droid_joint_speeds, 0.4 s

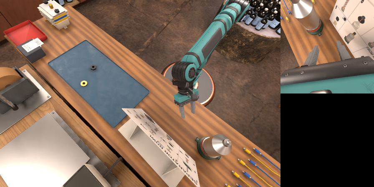R joints -19 -7 105 40 67 105, 569 316 181, 7 65 -76, 99 -11 0, 52. Base. Camera 961 377 874, -31 -35 -88, -84 53 8

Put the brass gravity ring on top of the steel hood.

[0.44, 0.10, -0.03, 0.06, 0.23, -0.40, 0.52, 0.000, 0.000, 0.000]
